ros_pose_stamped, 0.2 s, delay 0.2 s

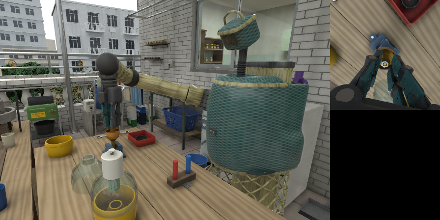R 700 0 147, 0 1 -100, -67 75 1, 22. Camera 776 768 390, -36 -90 -25, -93 37 0
pose: {position: {x: 0.6998, y: 0.0000, z: 0.1472}, orientation: {x: 0.356, y: -0.934, z: -0.003, w: 0.001}}
gripper: {position: 0.0222}

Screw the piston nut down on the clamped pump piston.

pose: {position: {x: 0.7002, y: -0.0005, z: 0.1468}, orientation: {x: 0.357, y: -0.934, z: -0.004, w: 0.001}}
gripper: {position: 0.0002}
